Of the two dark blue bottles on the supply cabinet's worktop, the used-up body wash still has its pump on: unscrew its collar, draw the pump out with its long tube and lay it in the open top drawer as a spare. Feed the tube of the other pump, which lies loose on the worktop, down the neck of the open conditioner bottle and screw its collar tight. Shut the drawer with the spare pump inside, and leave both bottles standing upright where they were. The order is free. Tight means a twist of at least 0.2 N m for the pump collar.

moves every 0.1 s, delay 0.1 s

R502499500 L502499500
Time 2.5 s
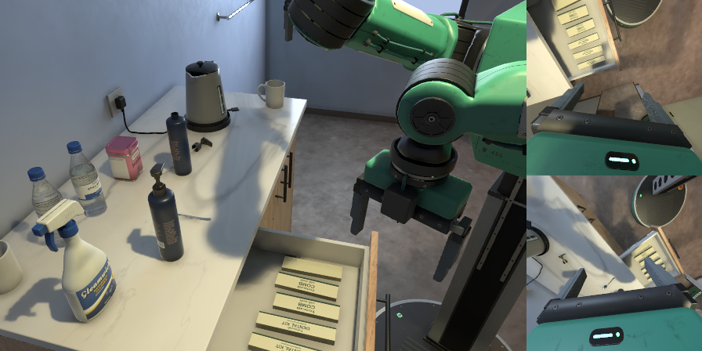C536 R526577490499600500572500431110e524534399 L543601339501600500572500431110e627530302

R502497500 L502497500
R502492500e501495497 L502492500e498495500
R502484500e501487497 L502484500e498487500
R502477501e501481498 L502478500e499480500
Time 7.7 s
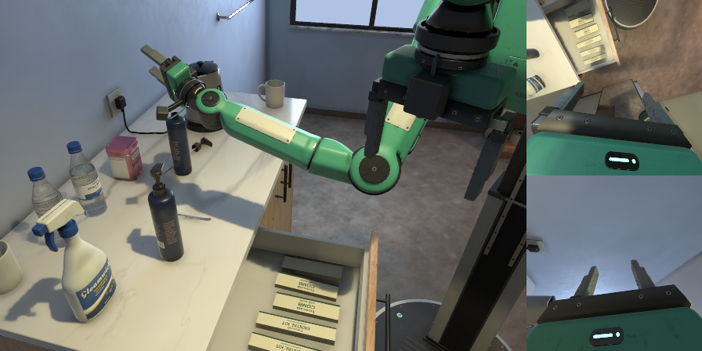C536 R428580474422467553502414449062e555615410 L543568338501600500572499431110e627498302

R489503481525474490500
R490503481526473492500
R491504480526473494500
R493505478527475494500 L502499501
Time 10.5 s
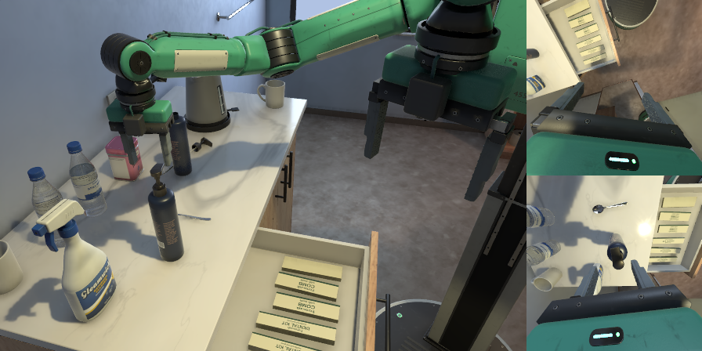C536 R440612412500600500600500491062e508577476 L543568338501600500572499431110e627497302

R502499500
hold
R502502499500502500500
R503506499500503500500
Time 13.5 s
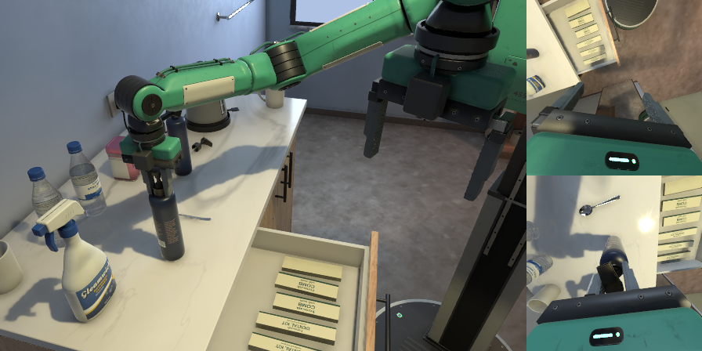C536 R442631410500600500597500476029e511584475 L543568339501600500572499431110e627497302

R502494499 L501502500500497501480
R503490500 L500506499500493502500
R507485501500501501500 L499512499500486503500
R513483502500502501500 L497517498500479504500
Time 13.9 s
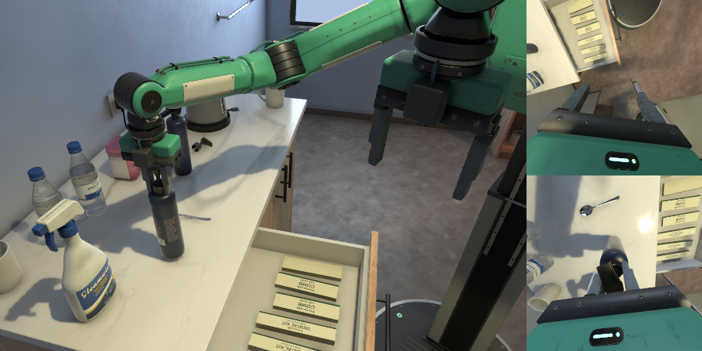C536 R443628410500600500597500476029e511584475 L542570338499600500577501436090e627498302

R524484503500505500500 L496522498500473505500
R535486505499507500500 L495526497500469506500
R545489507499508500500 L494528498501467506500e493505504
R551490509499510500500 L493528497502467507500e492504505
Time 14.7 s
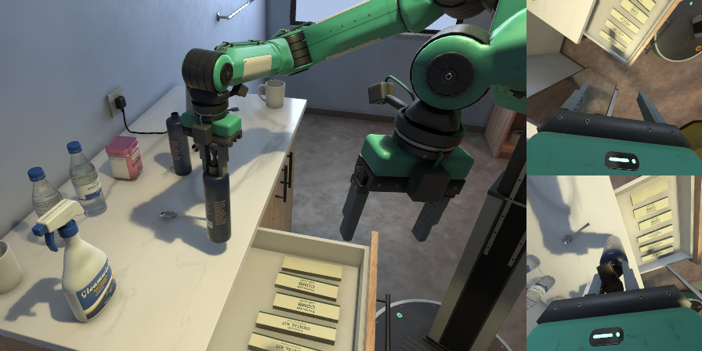C536 R478619416498600498588501453029e519582501 L535594336484599496595517526090e623502304

R554495504499513500500 L493528497505468508500
R553499502499515499500 L494528497506468508500
R551502498500518499500 L494527499507470508500
R550506493500521499500e503505501 L495528502509472508500
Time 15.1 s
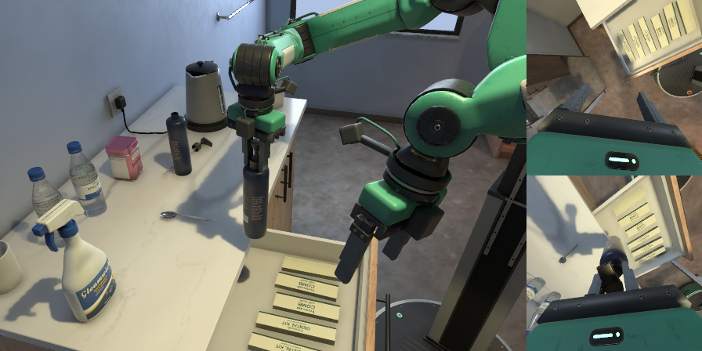C536 R496619417497600497579500438029e522580507 L532605335476597495575522562090e620504305

R549510488500525499500e503511494 L497529507512478509500
R547513485500527498500e502516488 L500529512515484510500
R547518481501529498500e501522481 L502529519517490512500e506531482
R545520479501531499500e499520477 L505530525518496514500e509538478
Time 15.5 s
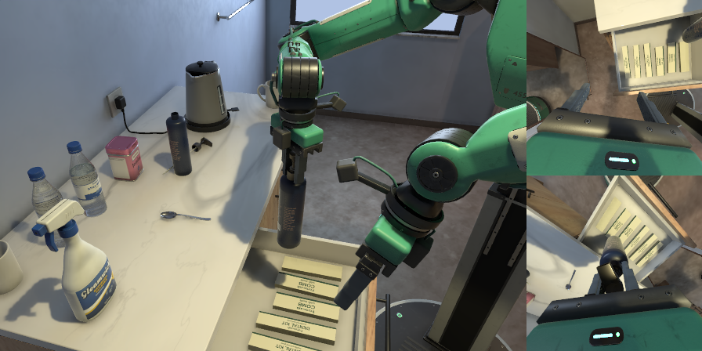C536 R516624412498600498551499414029e524584506 L531617339464593504551516585090e619510304

R540518480501529499500e500520477 L507529532520503516500e510539480
R534515484501524499500e500515480 L509528537521508518500
R525511489501517499500e501513484 L511528543522512520500
R516506493500511499500e502510489 L514528545523514521500
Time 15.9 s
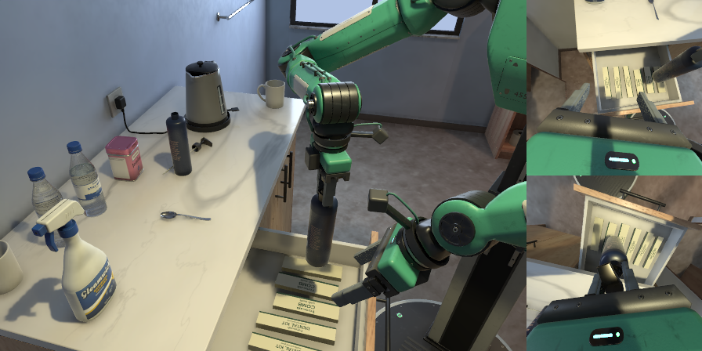C536 R531631404499600500516500401029e524592497 L533630353445578532553503585090e623526296

R508502497 L515528543523514522500
R503500499500502500500 L514526543522514523500
R501499501 L514526543521513523500
L515525542521512523500
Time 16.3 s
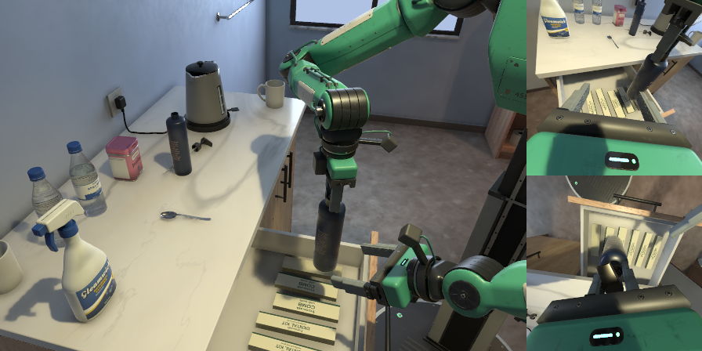C536 R534632402500600500508500400029e525595495 L538641371436543564569496572090e633559290

L515521537520510521500
L514518530517508517500
L510512521512506512500
L507507513507503508500
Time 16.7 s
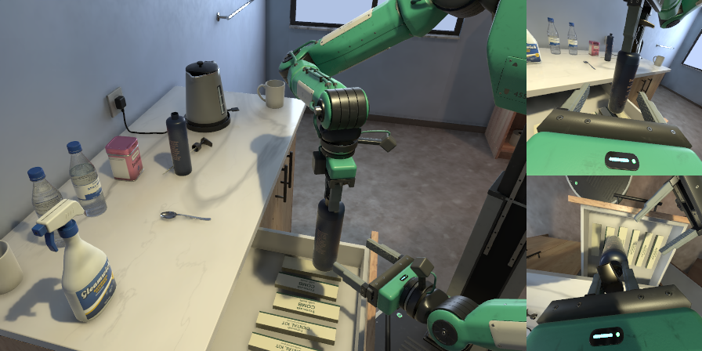C536 R533633403500600500508500400029e525595495 L544651385439507579579499561090e633582300

L504502506503501504500
hold
hold
hold
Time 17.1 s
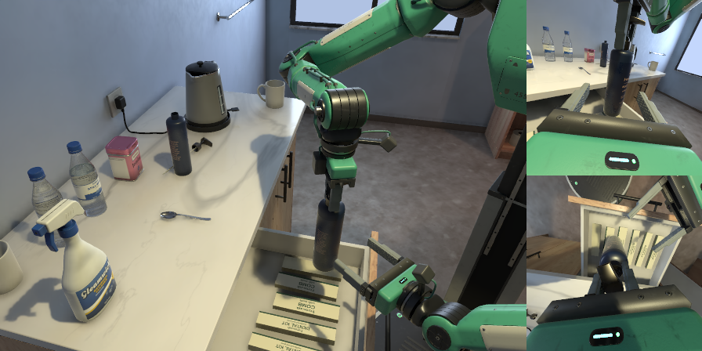C536 R534633403500600500508500400029e525595495 L545652388440500580580500560090e633588304

hold
hold
R501500500 L502498500
hold
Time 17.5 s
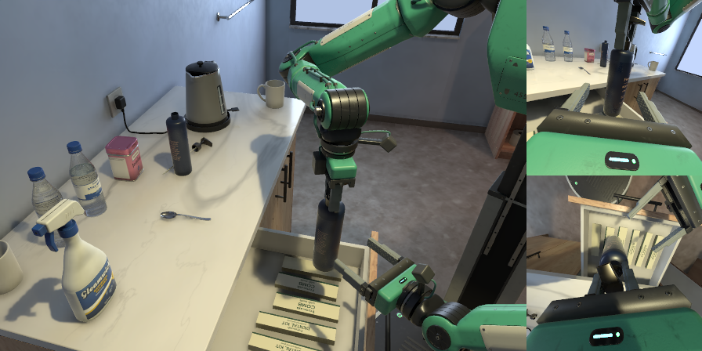C536 R534633403500600500508500400029e525595495 L545652388440500580580500560090e633588304

hold
hold
L500499504
L497499509
L492499518
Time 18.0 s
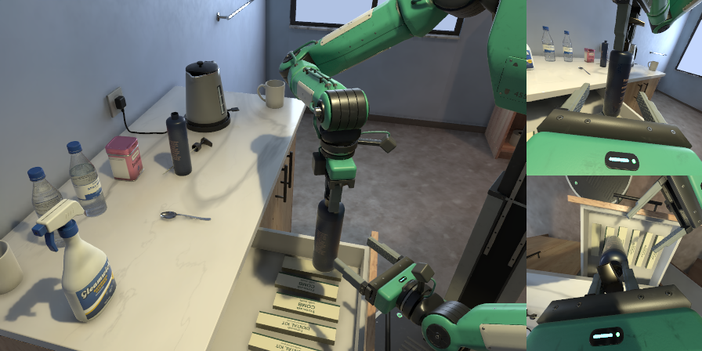C536 R533633403500600500508500400029e525595495 L544652389440500580580500560090e632588305

L488498526
L485498530
L484499529
L485499527
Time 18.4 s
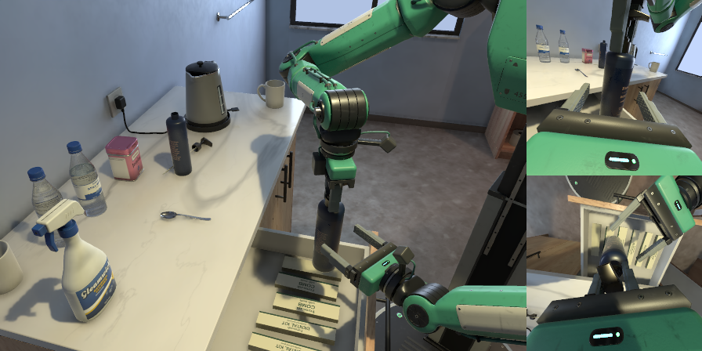C536 R533633403500600500508500400029e525595495 L538651399440500580580500560090e628590310

L486499524
L487498520
L489499516
L493499511
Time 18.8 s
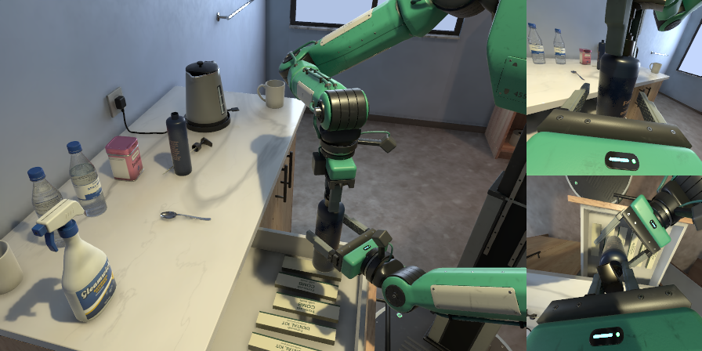C536 R533633403500600500508500400029e525595495 L532651409441500580580500559090e622593319

L497499507
L499499503
hold
hold
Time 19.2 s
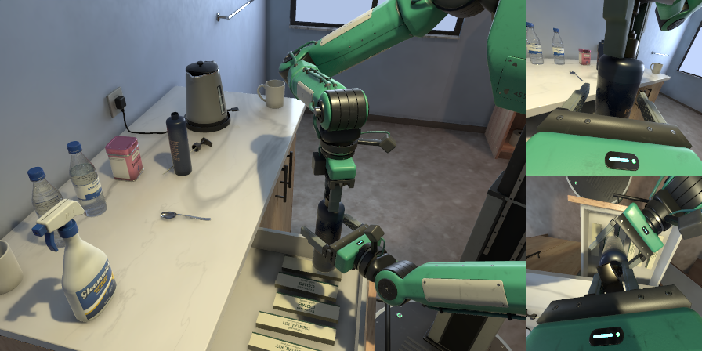C536 R533633403500600500508500400029e525595495 L530652412440500580580500560090e620593322

L502498500500500500461
hold
hold
hold
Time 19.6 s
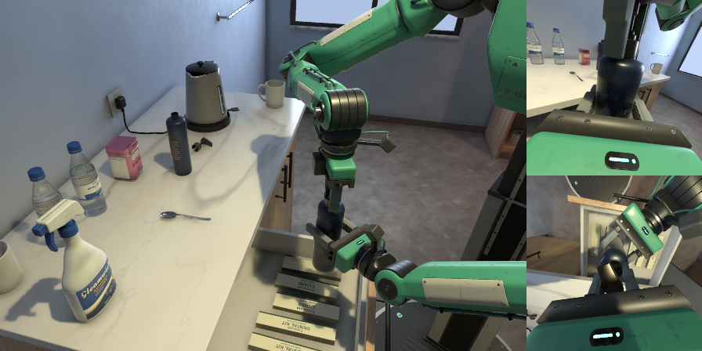C536 R533633403500600500508500400029e525595495 L530651412440500580580500560056e620593322

hold
hold
R502499500500495500500 L502499500500500500494
R502498500500488500500
R502498500500477500500 L502499500
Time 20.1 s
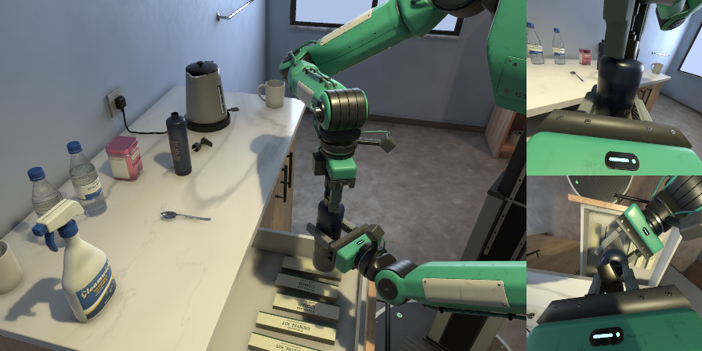C536 R533633403500600500512500401029e525595495 L530651412440500580580500560055e621593322

R501498500500466500500
R501498500500456500500
R501498500500449500500
R501498501500446500500
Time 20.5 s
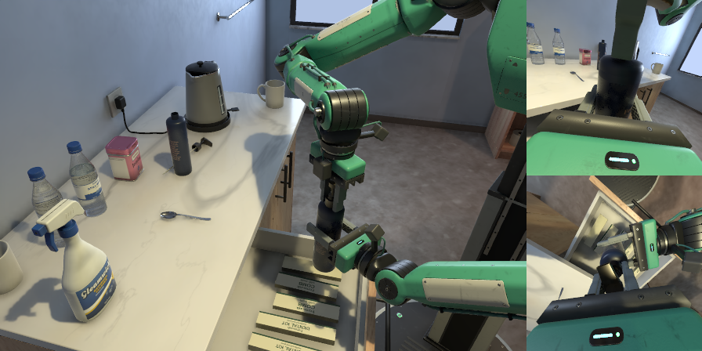C536 R533633403500600500560500420029e522591495 L530651412440500580580500560055e621593322

R501498501499446500500
R501498501499447500500
R501498500500446500500
R501498500500446500500
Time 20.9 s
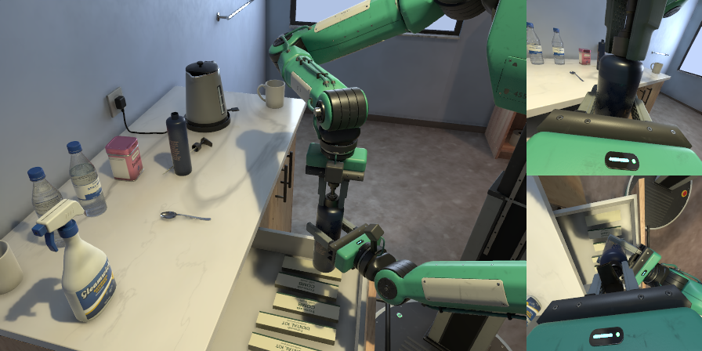C536 R534633403501600500599499486029e518585495 L530651412440501580580500560055e620593322

R501498500500446500500
R501498500499446501500
R501498500499446501500
R501498500499447500500
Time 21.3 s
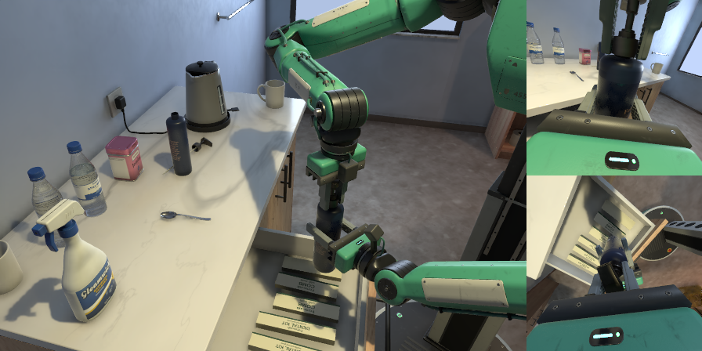C536 R534633403500600500580500560029e515580495 L530652412440501580580500560055e620593322

R501498500499447500500
R500498500499446500500
R500498500499446500500
R501498500499446500500
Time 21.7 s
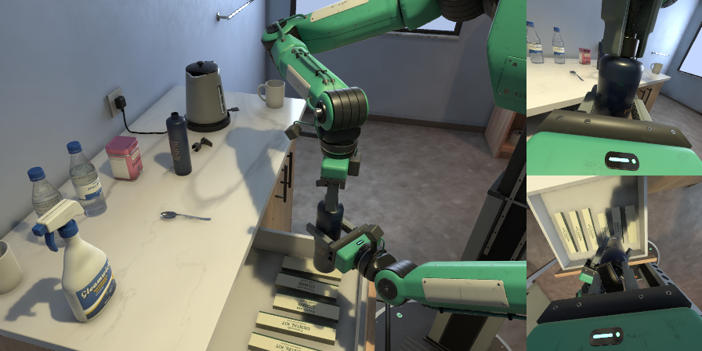C536 R534633403501600500515500599029e513577494 L530651411440501580580499560055e620593322

R501498500499446501500
R501498499499446501500
R501498499500447500500
R501498499500447500500
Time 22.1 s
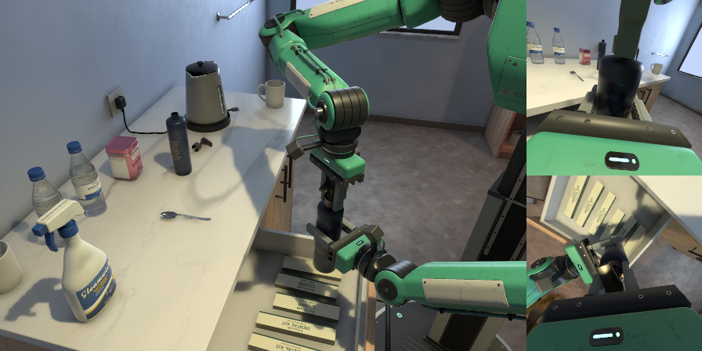C536 R534633403500600500441500581029e512573494 L530651411440500580580499560055e620593322

R501498500499447500500
R501498500499452500500
R501498500500460500500
R501498499500472500500
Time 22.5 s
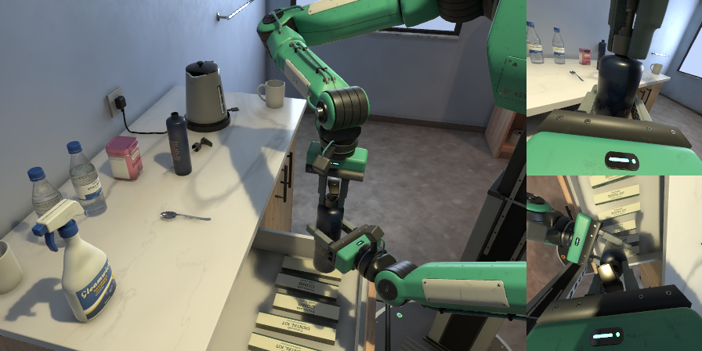C536 R534632403500600500403500522029e510571494 L530651411440500580580499560055e620593322

R501498499500483500515
R501498499500492500500
R502499500 L501498501500500501500
L501498500
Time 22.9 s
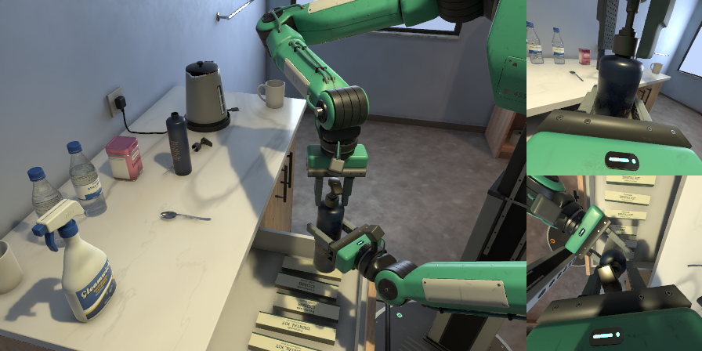C536 R533632403500600500400500500044e510570493 L530652412440500580580500560055e620593322

R502499500500501500540
R502499500500505500540
R502499500500512500521
R502499500500523501500
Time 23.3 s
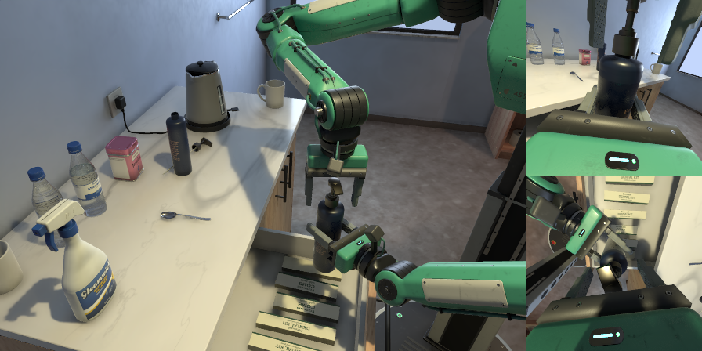C536 R533632403500600500400500505086e510570493 L530651412440500580580500560055e620593322

R502499500500534501500
R502499500500544501500
R501499500501551501500
R501499500501554500500
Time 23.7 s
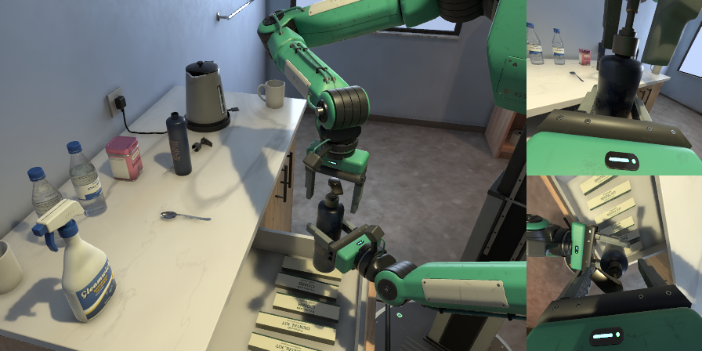C536 R533632403500600500417500555086e511572494 L530651412440500580580500560055e620593322

R502499500500555500500 L502499500
R502499501500555501500e503504501
R502499501501555501500
R501499500501554501500
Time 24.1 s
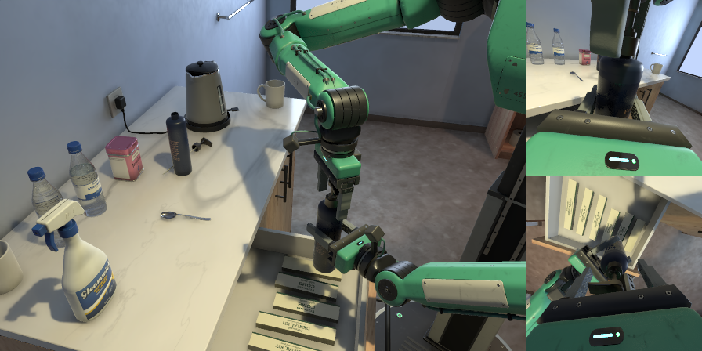C536 R533632403500600500481500598086e512574494 L530652411440500580580500560055e620593322

R502500500501554501500
R502499500500555501500
R502499500500555501500
R501499500501555501500
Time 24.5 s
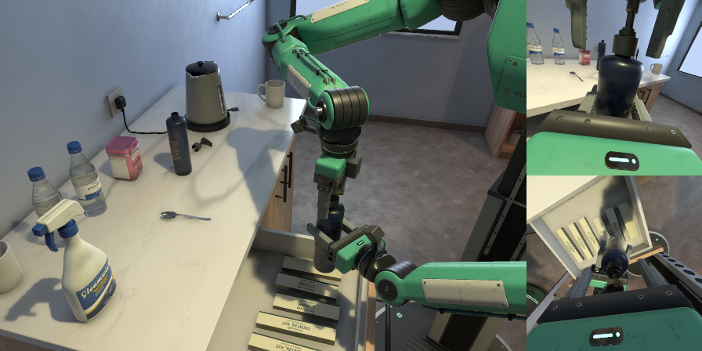C536 R533632403500600500557500582086e514577494 L530652411440500580580500560055e620593323

R501499500501555501500
R502499500500555501500
R502499500500554501500
R502499500500554500500
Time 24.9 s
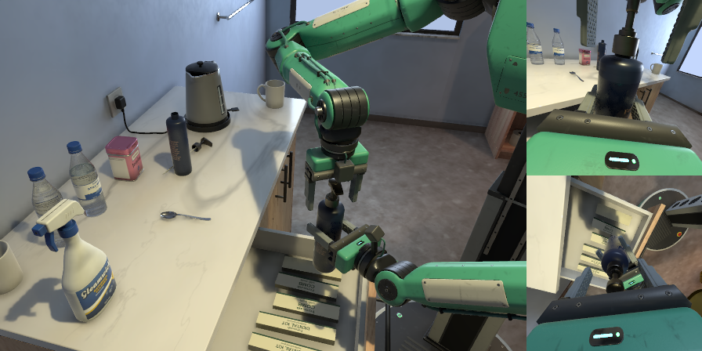C536 R533632403500600500598500517086e516581495 L530652411440500580580500560055e620593323

R501499500501554500500
R502499500501555501500
R502499500501555501500
R502499500500555501500
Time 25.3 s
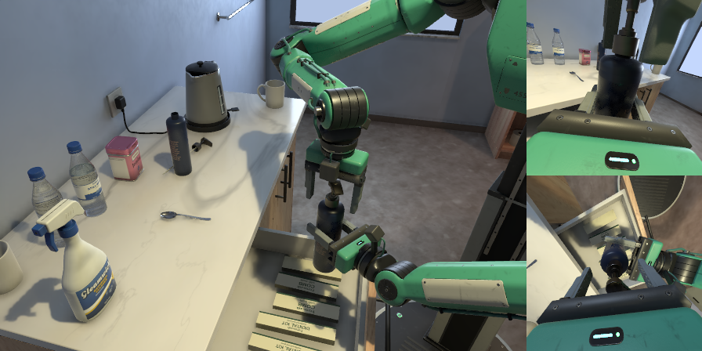C536 R533632403500600500582500442086e519586495 L530652412440500580580500560055e620593323

R501499500500555501500
R502499500500555501500
R502499500501554501500e509514498
R502499500501554501500e502505498
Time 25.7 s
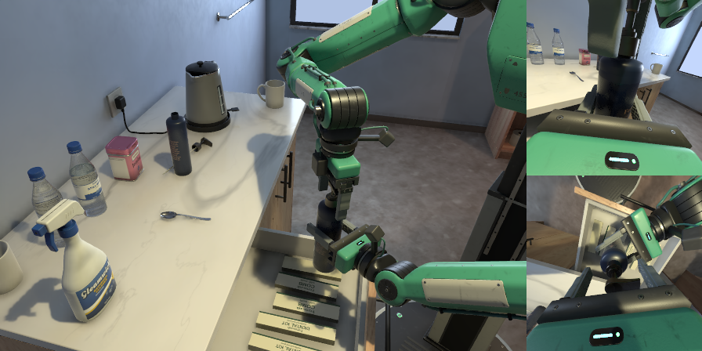C536 R534632403500600500516500401086e523593495 L530652412440500580580500560055e620593323

R501499500500554501500e498498500
R501499500500548501500e498497500
R501499500500541501500
R502499500500529501500
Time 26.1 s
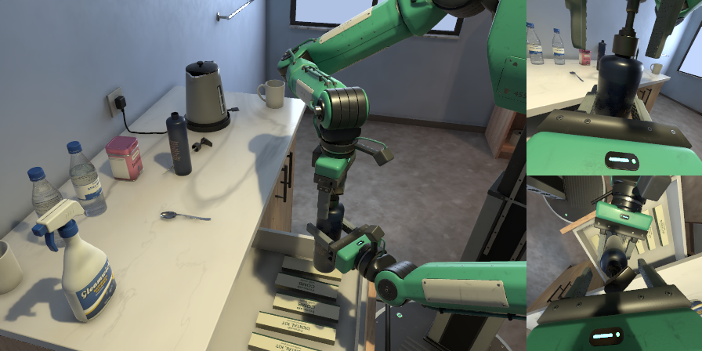C536 R533632403500600500446500416086e524594495 L530651411440500580580500560055e620593323

R503499500500518500460
R502499500500508500460
R501499500500503500460
R501499500500500500473
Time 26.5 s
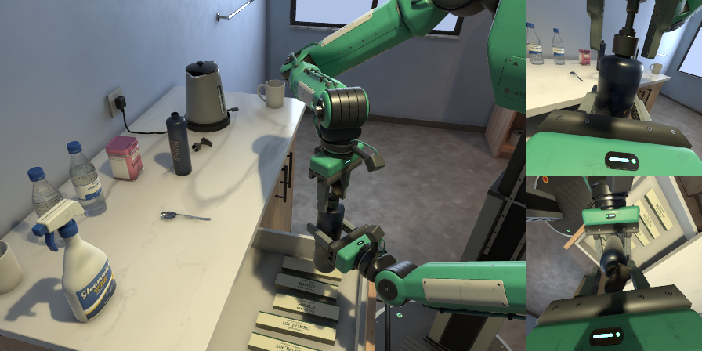C536 R533632403500600500428500431041e525596494 L530652412440500580580500560055e620593323

hold
R501499500
hold
R501499500500500501495
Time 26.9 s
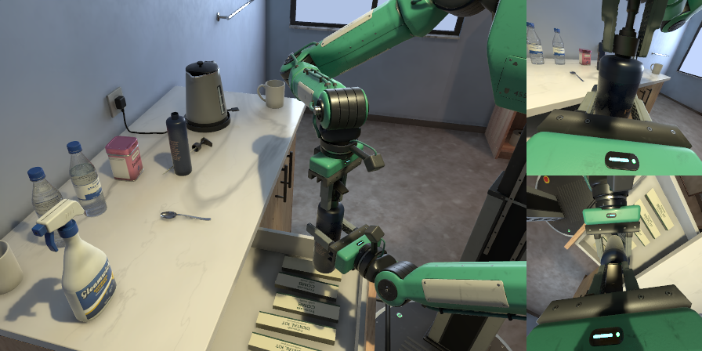C536 R533632403500600500428500431029e526596494 L530652411440500580580500560055e620593323

hold
hold
R501499500499495501500
R501499500499488501500
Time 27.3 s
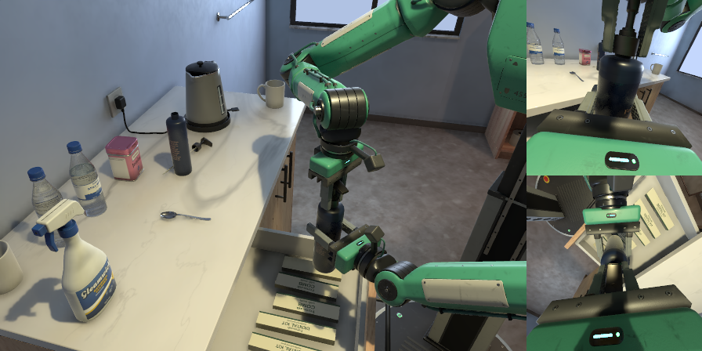C536 R534632403500600500428500430029e525596494 L530652411440500580580500560055e620593323

R501499500499476500500
R501499499500465500500
R501499499499455500500
R501499499499449500500
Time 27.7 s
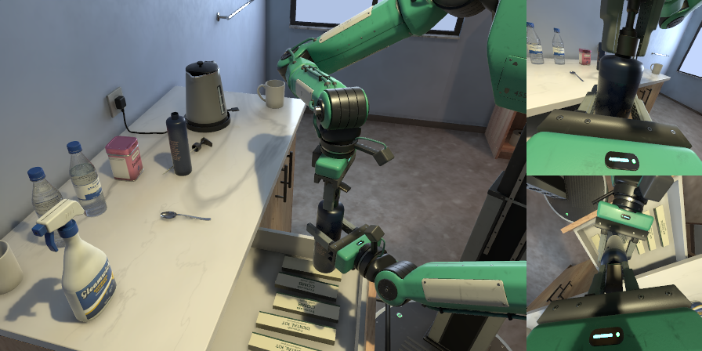C536 R533632403500600501460501408029e523593495 L530652411440500580580500560055e620593323

R501498500499446500500
R502498500499445500500
R501499500499444499500
R502499500499444499500
